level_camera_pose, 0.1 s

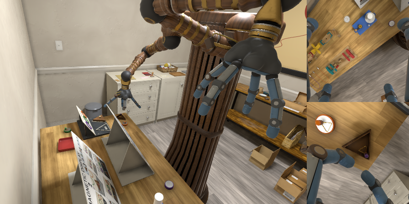R -189 680 1261, -6 100 -2, -28 0 96, 26, tips 0 -22 163, 146 0 158, 0 23 163, -143 0 160. L 222 189 400, -18 98 -11, -56 -1 83, 195, tips 0 110 179, 110 0 179, 0 -110 179, -110 0 179. Base. Camera 772, 4 43 90, 100 -10 0
R453670565494600498472500596026t500500500i500500500m500500500r500500500 L555547350482598489444499583195t500500500i500500500m500500500r500500500 B500500500

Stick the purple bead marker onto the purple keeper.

R449674570499600500487500599025r496500497
